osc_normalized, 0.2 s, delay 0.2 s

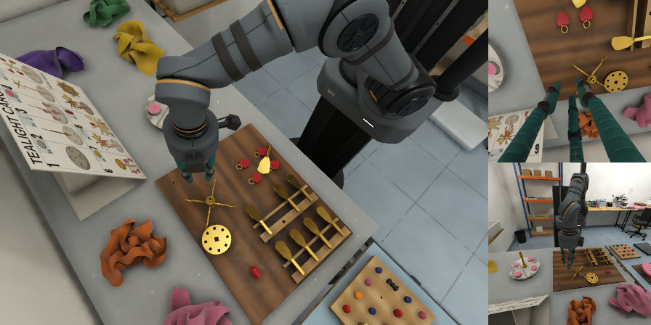R 578 -81 113, 1 1 -100, -48 88 0, 36. Base. Camera 705 164 700, -35 -30 -89, -75 66 8

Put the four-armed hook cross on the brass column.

[0.011, 0.093, -0.063, 0.004, 0.000, 0.083, 0.43, 0.000, 0.000, 0.000]
